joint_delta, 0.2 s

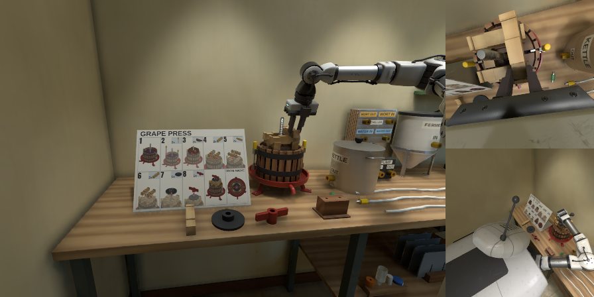R joints 45 107 -82 116 -90 85 73, 721 117 266, 33 -1 -94, 2 -100 1, 27. Torso joints 678. Base. Camera -55 523 407, 96 -14 -26, -14 -99 1

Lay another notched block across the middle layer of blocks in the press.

R499500500500499500507473 B500500500
